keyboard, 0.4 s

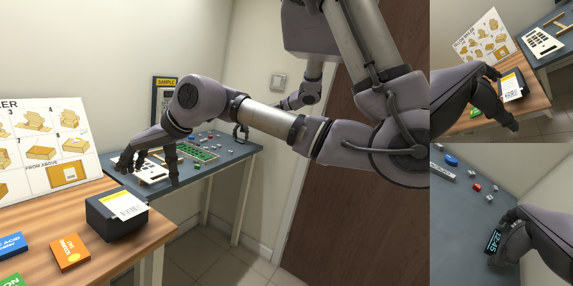R 214 407 1353, 1 100 0, -65 0 76, 77, tips 15 1 124, 25 93 125, 5 92 125, -11 40 66, -27 38 59. L -107 255 471, 0 100 0, 90 0 -44, 96, tips 15 12 123, 26 -105 124, 5 -106 125, -16 -106 122, -40 -102 103. Base. Camera 443, 4 32 94, 99 -13 0

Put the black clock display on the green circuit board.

R> f10 x1
